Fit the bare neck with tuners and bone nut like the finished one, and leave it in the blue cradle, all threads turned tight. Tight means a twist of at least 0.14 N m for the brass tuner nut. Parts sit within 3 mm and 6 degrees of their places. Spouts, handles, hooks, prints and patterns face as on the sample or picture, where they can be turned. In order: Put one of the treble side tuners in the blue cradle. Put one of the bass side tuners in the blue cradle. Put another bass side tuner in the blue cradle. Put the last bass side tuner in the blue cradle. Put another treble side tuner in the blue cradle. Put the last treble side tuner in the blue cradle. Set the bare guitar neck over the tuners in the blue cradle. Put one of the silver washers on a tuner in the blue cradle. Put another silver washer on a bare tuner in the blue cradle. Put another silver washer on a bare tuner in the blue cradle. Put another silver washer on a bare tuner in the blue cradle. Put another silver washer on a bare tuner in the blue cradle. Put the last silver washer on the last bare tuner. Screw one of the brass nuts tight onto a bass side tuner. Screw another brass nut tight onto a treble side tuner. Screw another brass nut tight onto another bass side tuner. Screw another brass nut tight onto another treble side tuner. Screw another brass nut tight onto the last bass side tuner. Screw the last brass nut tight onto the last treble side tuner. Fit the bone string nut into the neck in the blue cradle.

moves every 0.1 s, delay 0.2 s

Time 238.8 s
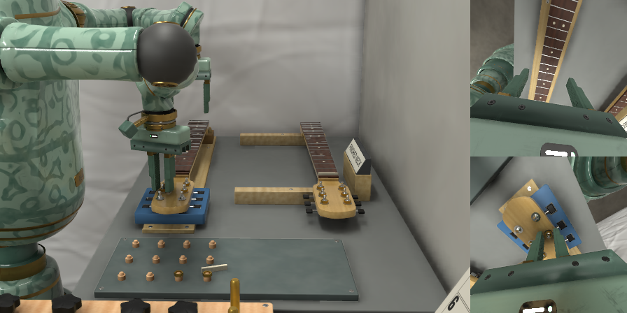C517 R461608546500600500405500531020e472531478 L470587627500600501600500496075e426537684

R500499500499441500500
R499500500499441500500
R500499500500442500500
R500499500500442500500
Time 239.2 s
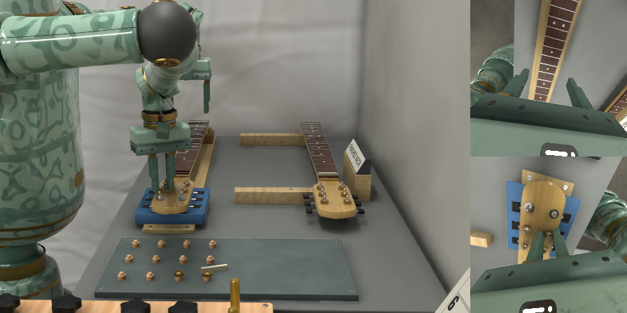C517 R461608546500600500413500450020e472524481 L470586627500600501600500496075e426537684

R500499499499442500500
R499500500499442500500
R499500500500442500500
R500499500500442500500
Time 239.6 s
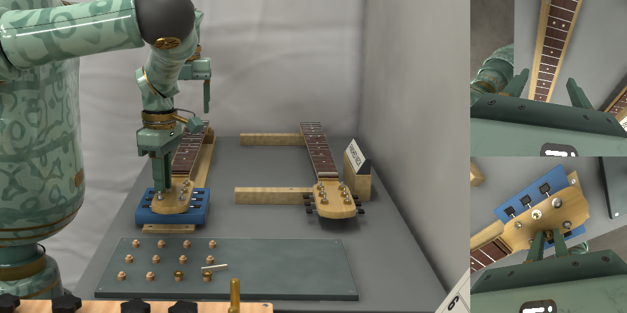C517 R461608546500600500479500402020e472517484 L470586627500600501600500496075e426537684

R500499499500442500500
R500500500499442500500
R499500500499441500500
R500499500499445500500
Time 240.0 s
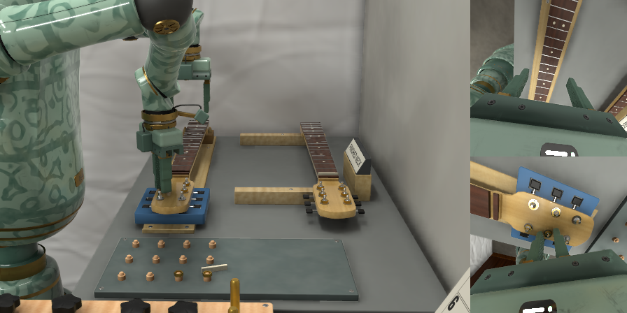C517 R461608546500600501558500419020e471512486 L470586627500600501600500496075e426537684

R499499500500465500500
R500499500500486500500
hold
R500500500500500500480
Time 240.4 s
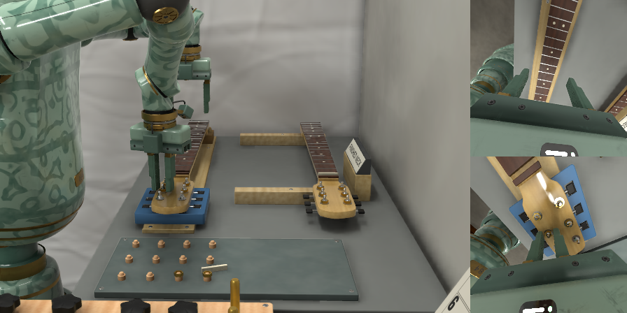C517 R461608546500600500595500469020e470509489 L470586627500600501600500496075e426537684

R499500500500501500500
hold
hold
hold
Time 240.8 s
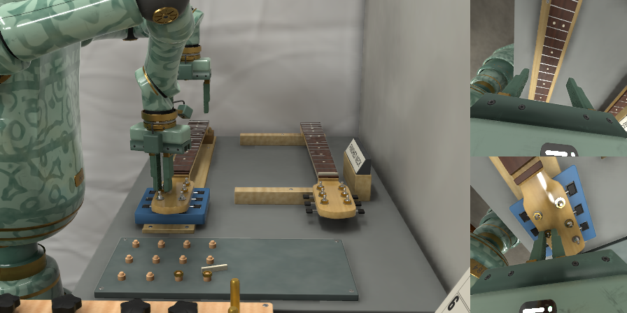C517 R461608546500600500595500469012e470509489 L470586627500600501600500496075e426537684

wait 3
R500500499
hold
hold
R500500499500522500500
R500500499500544500500
R500500499500554500500e503512492
R500500499500554500500
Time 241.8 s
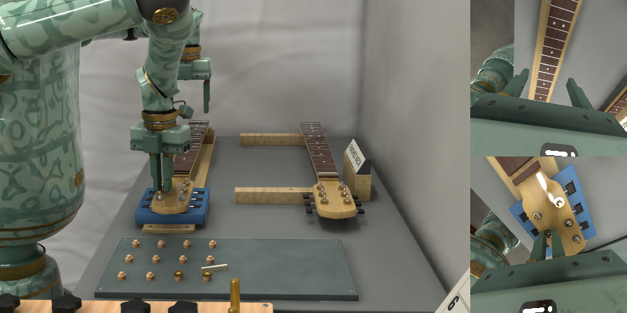C517 R461608546500600500591500459012e470509489 L470586627500600501600500496075e426537684

R500500499500554500500
R500500499501555500500
R500500499501555500500
R500500500500555500500
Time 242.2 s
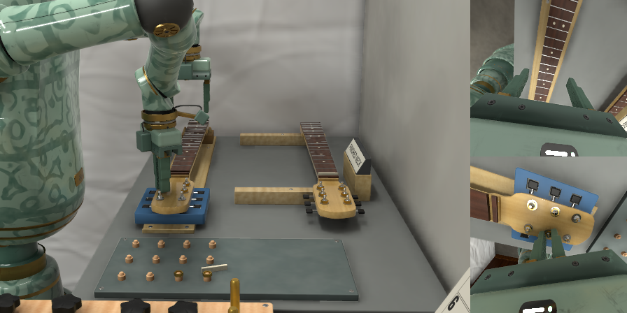C517 R461608546500600500536500407012e471514486 L470586627500600501600500496075e426537684

R500500500500555500500
R500500500500554500500
R500500499501554500500
R500500499501555499500
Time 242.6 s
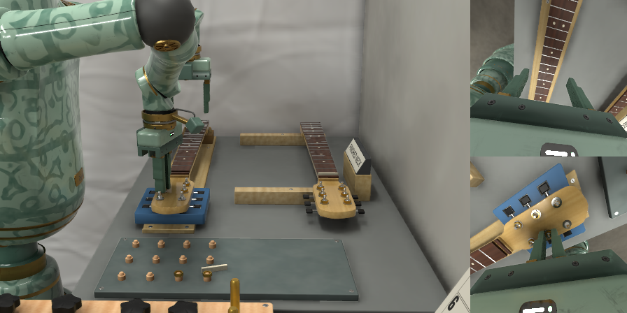C517 R461608546499600500459500409012e472519483 L470586627500600501600500496075e426537684

R500500500500555499500
R500500500500555500500
R500500500500555500500
R500500500500555500500
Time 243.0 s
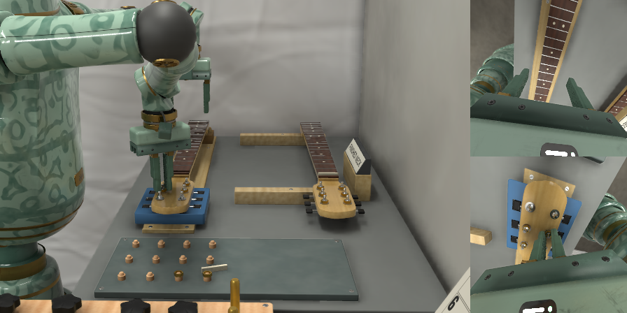C517 R461608546500600500407500464012e472525480 L470586627500600501600500496075e426537684

R500500500500554500500
R500500500501554499500
R500500500500555499500
R500499500500555500500
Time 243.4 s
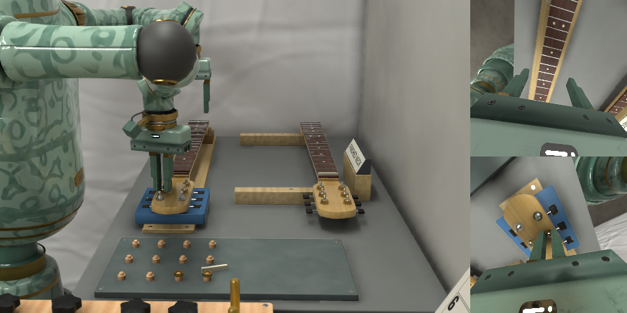C517 R461608546499600500409499541012e472531478 L470586627500600501600500496075e426537684

R500499500500554500500
R500499500500554499500
R500499500500555499500
R500499500500555500500
